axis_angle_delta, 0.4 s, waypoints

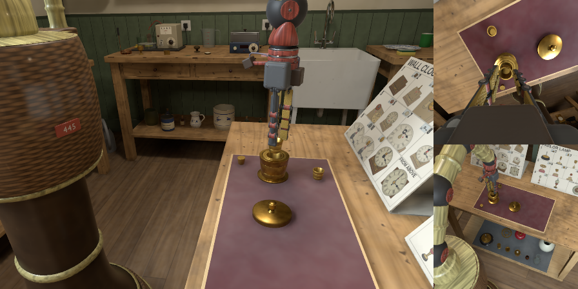R 600 276 929, -1 -1 -100, 1 -100 1, 35. Camera 797 -368 1223, -44 78 -44, 87 48 -2

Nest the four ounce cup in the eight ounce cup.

position: -0.1 -0.1 -1.1; rotation: 0.64 -0.76 -0.14 0.1; gripper: 2.9
